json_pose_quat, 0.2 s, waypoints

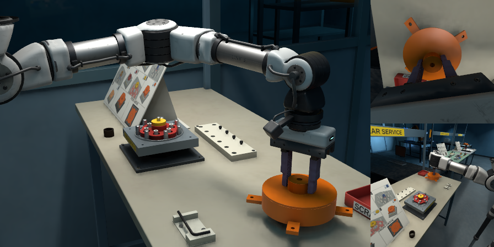R 766 -301 85, 0 0 -100, -47 88 0, 43. Base. Camera 263 -946 490, 36 87 -33, 92 -39 -3
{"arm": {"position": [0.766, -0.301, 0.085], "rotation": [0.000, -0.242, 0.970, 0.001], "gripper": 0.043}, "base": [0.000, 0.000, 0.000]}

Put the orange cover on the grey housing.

{"arm": {"position": [0.751, -0.247, 0.103], "rotation": [-0.001, -0.237, 0.972, 0.002], "gripper": 0.034}}
